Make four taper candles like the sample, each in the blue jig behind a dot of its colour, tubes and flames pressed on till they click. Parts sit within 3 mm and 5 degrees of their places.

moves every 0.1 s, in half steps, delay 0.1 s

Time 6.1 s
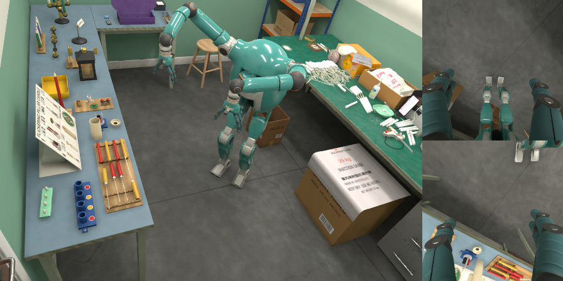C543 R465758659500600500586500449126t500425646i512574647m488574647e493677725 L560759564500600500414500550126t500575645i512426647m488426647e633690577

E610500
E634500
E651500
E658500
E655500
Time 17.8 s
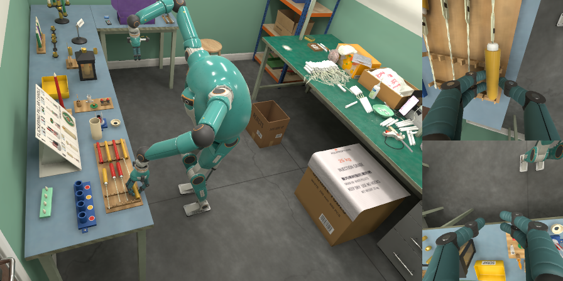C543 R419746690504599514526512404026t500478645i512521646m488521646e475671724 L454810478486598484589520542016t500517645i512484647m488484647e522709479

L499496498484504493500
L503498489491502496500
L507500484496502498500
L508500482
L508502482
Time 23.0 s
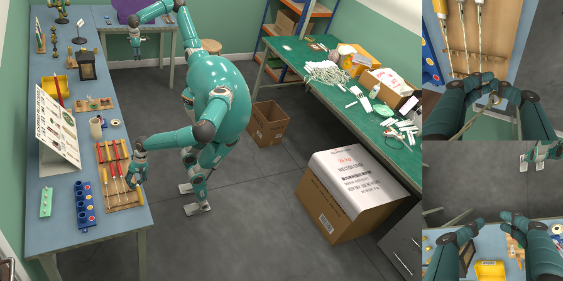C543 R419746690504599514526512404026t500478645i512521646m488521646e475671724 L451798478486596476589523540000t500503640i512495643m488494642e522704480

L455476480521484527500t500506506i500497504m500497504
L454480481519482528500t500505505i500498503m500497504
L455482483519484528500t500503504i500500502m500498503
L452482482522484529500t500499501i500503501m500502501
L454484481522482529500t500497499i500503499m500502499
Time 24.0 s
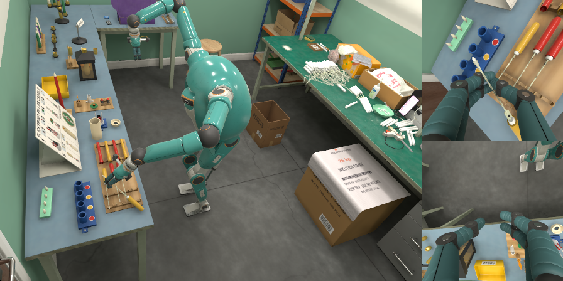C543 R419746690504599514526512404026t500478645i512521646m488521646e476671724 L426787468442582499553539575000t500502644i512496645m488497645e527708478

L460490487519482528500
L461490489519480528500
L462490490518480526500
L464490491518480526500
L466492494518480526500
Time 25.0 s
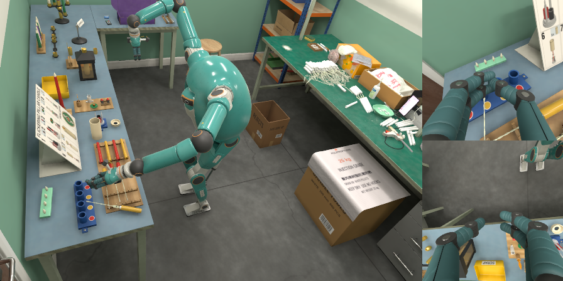C543 R419746690504599514526512404026t500478645i512521646m488521646e475671725 L406781464411544492503524597000t500501643i512496645m488500644e522716478

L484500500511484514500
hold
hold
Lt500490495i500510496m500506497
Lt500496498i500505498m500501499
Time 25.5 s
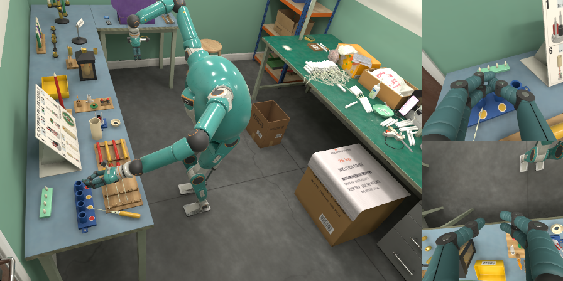C543 R419746690504599514526512404026t500478645i512521646m488521646e475672725 L403781464408537486492517598000t500501643i512496645m488500644e517717479

Lt500503501i500499500m500496502
hold
Lm500496501
L500496500t500504500i500499500m500495501
L502490499t500512501i500493501m500488502
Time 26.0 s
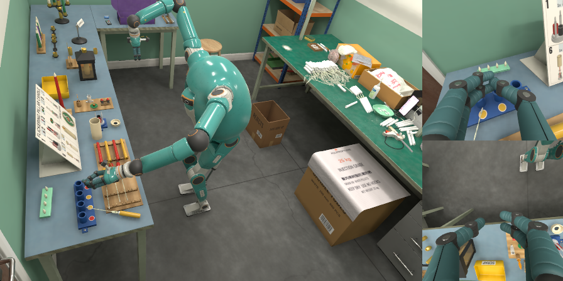C543 R419746690504599514526512404026t500478645i512521646m488521646e475672725 L403781464408537486492518598000t500502643i512494646m488498645e517717479

L507488496501500495500t500520502i500486501m500481502
L515490494503502486500t500520502i500485501m500481502
L522498489506504478500t500512500i500489500m500488500
L529504485507506473500t500505500
L534504482508506470500t500501500m500499500
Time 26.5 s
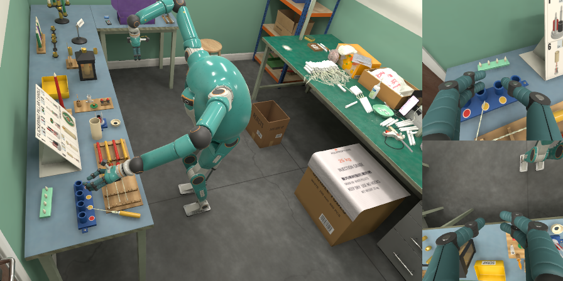C543 R419746690504599514526512404026t500478645i512521646m488521646e475672725 L407779462413548489496515599028t500524645i512479647m488478647e519712479

L535506481507506468500
L534506480508506467500t500499500
L535506481508506467500
L532504483506504471500
L525504487505504476500t500499500i500501500m500501499
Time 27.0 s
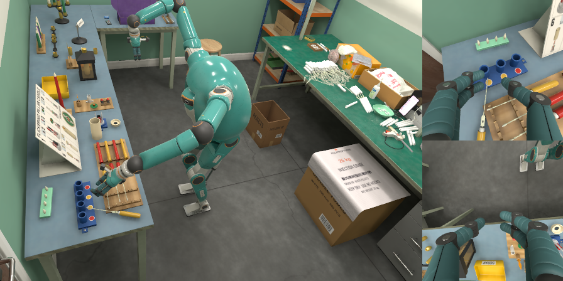C543 R419746690504599514526512404026t500478645i512521646m488521646e475672725 L417781457430571497504508600029t500524645i512478647m488477647e521705480

L517504490505502481500
L512502493505502488500
L505502497501502495500
L503502498
hold
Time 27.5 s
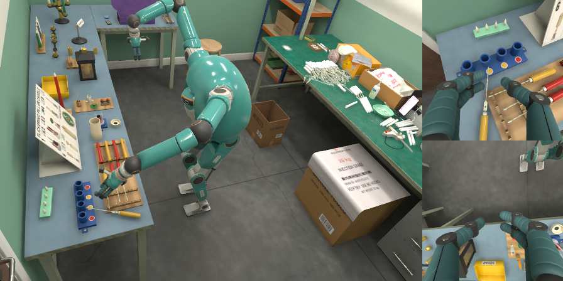C543 R419746690504599514526512404026t500478645i512521646m488521646e475672725 L421782455439579501507504600027t500523645i512479647m488478646e519704480

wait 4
L498500501
hold
hold
hold
B503501500
B510503499
B516505499
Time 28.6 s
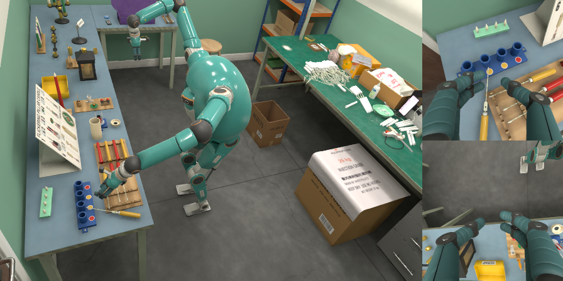C543 R419746690504599514526512404026t500478645i512521646m488521646e475672724 L421782455439579501507505600027t500523645i512479647m488478646e519704480

B513505499
hold
hold
hold
hold
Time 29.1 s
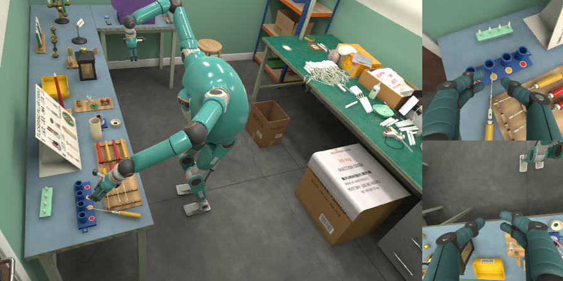C543 R415746687504599514526513404026t500478645i512521646m488521646e471672721 L416783452439579501507504600027t500523645i512479647m488478646e514704477

hold
hold
L500498500
hold
hold
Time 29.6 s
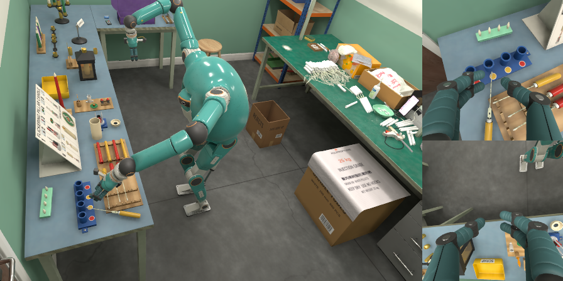C543 R415746687504599514526512404026t500478645i512521646m488521646e472672721 L416782452439579501507504600027t500523645i512479647m488478646e515704477

hold
L503502498501500497500
L511502498502500492500
L520504495502502485500
L530508491503502477500
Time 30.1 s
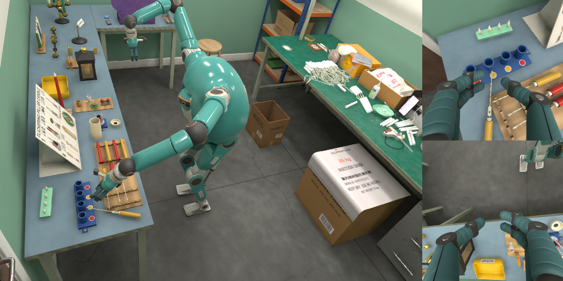C543 R415746687504599514526512404026t500478645i512521646m488521646e472672721 L417783452441581501507504600027t500523645i512479647m488478646e514704477

L539512491505502469500
L544514488506502464500
L547514486505502462500
L548516487505504462500
L548514487507504461500
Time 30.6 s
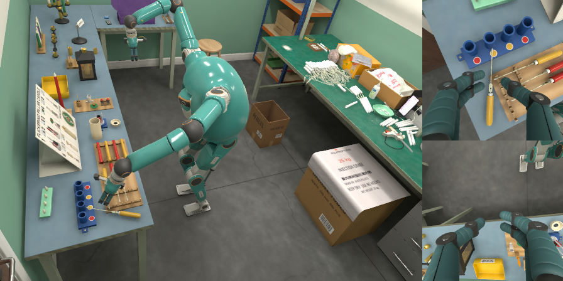C543 R415746687504599514526512404026t500478645i512521646m488521646e472672721 L428786449466594506509497600027t500523645i512479647m488478646e509704479

L548516487507502461500
L547516488506502464500
L547520488506502464500
L538532494505502469500
L527544498504502479500
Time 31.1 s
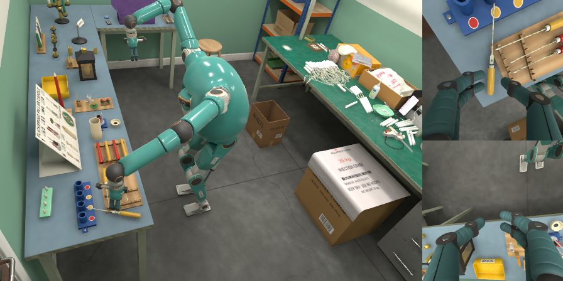C543 R415746687504599514526512404026t500478645i512521646m488521646e472672721 L442790446500599513509487599027t500523645i512479647m488478646e498711483

L516540500501502490500
L507530500
L503514501
L498506501
hold
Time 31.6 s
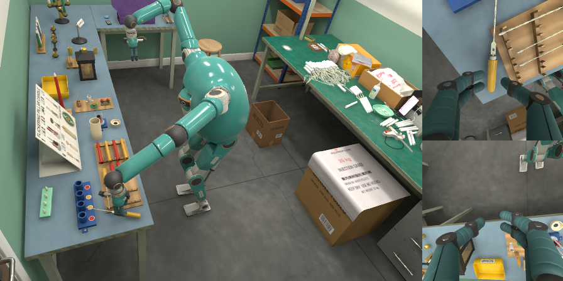C543 R415746687504599514526512404026t500478645i512521646m488521646e472672721 L447798446509599514509485598027t500523645i512479647m488478646e494719485

hold
hold
L501506502
L501516502499500498500
L500530504
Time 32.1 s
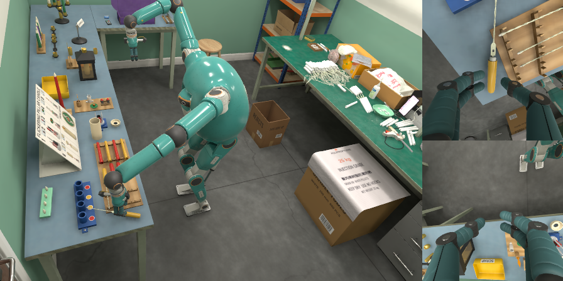C543 R415746687504599514526512404026t500478645i512521646m488521646e472672721 L446799446509599514508485599027t500523645i512479647m488478646e494719485

L500538507501498497500
L501540506
L502538503
L501530502
L501522502
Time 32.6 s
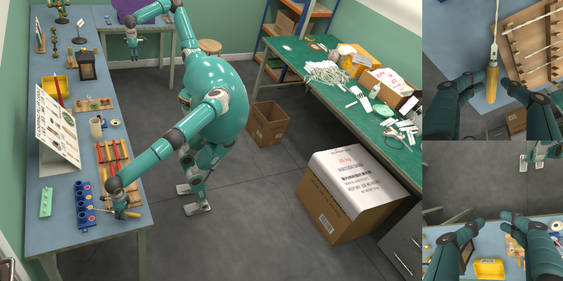C543 R415746687504599514526512404026t500478645i512521646m488521646e472672721 L447809448511598514507485599027t500523645i512479647m488478646e492726487

L501510502
hold
hold
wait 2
L502504499t500496500i500505500m500504500
L503506501
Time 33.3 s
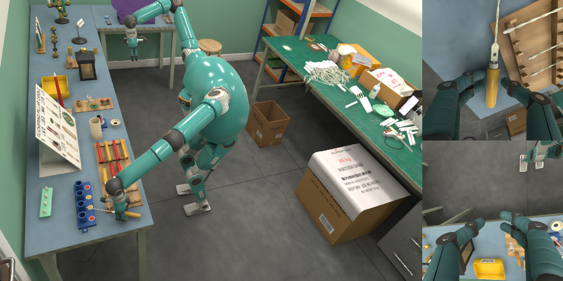C543 R415746687504599514526512404026t500478645i512521646m488521646e472672721 L447811448510598514507485599027t500523645i512479647m488478646e492728487

L503506501i500505500m500504500
Lt500496500i500505500m500504500
Lt500501500i500505500m500504500
Li500500499m500504500
Lt500499500i500502499m500499500
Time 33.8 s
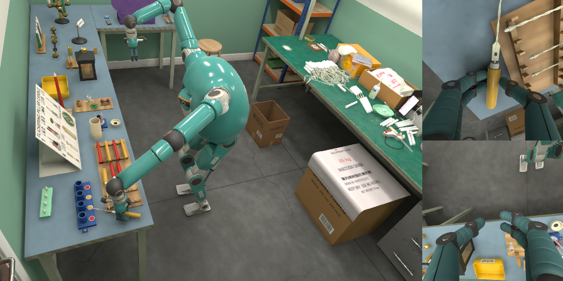C543 R415746687504599514526512404026t500478645i512521646m488521646e472672721 L447812448510598514507485599019t500519645i512484647m488484646e492728487

Lt500492498i500504498m500502499
Lt500486495i500510497m500506497
L500498500t500484494i500512496m500510496
L500490500m500510496
L499478498i500512496
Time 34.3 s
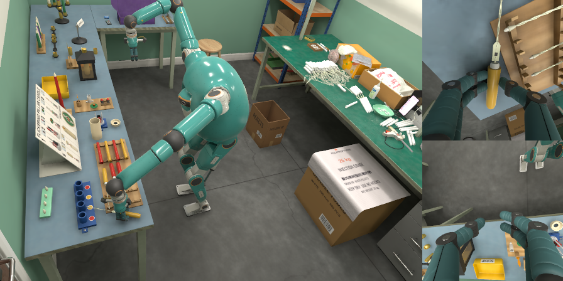C543 R415746687504599514526512404026t500478645i512521646m488521646e472672721 L447812448511598514507485599016t500518645i512485646m488485646e493727487

L497458499e507460496
L494440501499500503500e513440490
L474432504497498514500
L453436507497494525500
L440444508494492534500
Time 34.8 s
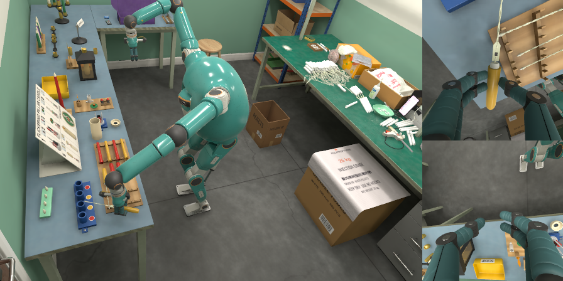C543 R415747687504599514526512404026t500478645i512521646m488521646e472672721 L445800448506599513507486599016t500518645i512485647m488485646e495716485

L437454507494492536500
L438460509494492536500
L439464511494492536500
L446470511495492535500
L453474512497492537500
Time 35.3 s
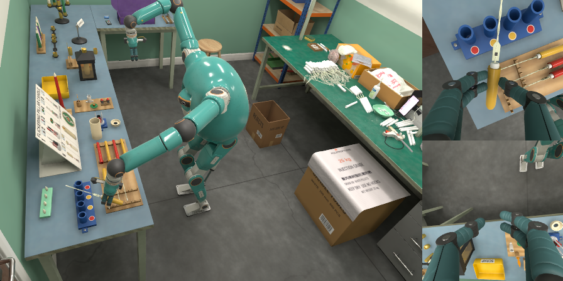C543 R415746687504599514526512404026t500478645i512521646m488521646e472672721 L427788450474596507503494600016t500518645i512485647m488485646e503706481

L458480511497494537500
L462482514494494536500
L466486513494492536500e527492491
L467488515497492537500e525498492
L470492516497494537500t500487495i500513495e523508491
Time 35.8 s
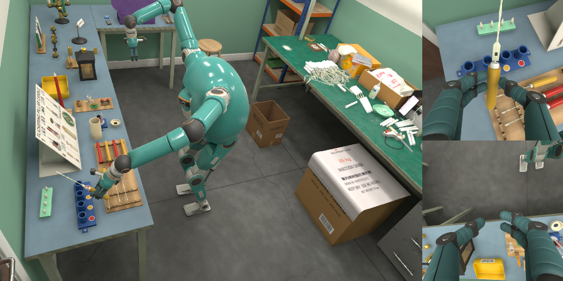C543 R415746687504599514526512404026t500478645i512521646m488521646e472672722 L415782453443582500498499600016t500518645i512485647m488485646e512703478

L474496515497494537500e520514490
L476498514497494537500
L477498516497494537500
L477498516497494537500
L477500516498494539500
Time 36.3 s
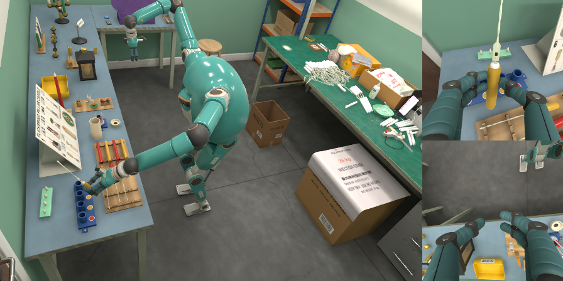C543 R415746687504599514526512404026t500478645i512521646m488521646e472672721 L407780458419559493493501600016t500518645i512485646m488485646e517708476

L479500515497494537500
L479500515497494537500
L478500518497494537500
L479504515497494537500
L476506514496494533500
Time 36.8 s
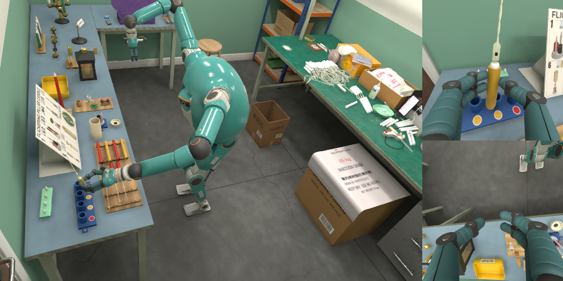C543 R415746687504599514526512404026t500478645i512521646m488521646e472672722 L401780462405528487487501599016t500518645i512485646m488485646e520724474

L477512509498496524500
L480516505499498514500
L487518501
L493512500
hold
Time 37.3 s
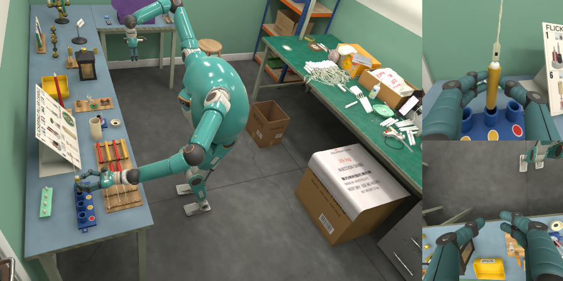C543 R415746687504599514526512404026t500478645i512521646m488521646e472672721 L396782464402510484484500599016t500518645i512485646m488485646e515736477

hold
hold
hold
L498504501501500502500
L497512502503500505500
L497526502
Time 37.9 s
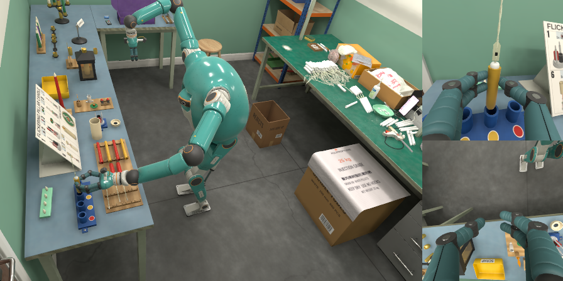C543 R415746687504599514526512404026t500478645i512521646m488521646e472672721 L395783464402509484484499599016t500518645i512485646m488485646e515736477

L498536501501500502500
L500540500
L500540500
L500538500
L500534500
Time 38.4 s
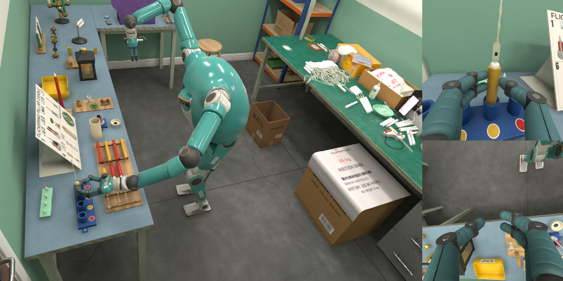C543 R415746687504599514526512404026t500478645i512521646m488521646e472672721 L395793464402508484484498599016t500518645i512485646m488485646e512743480

L500524500
L500516500
L500510500i500514494m500509497
L500504500
hold
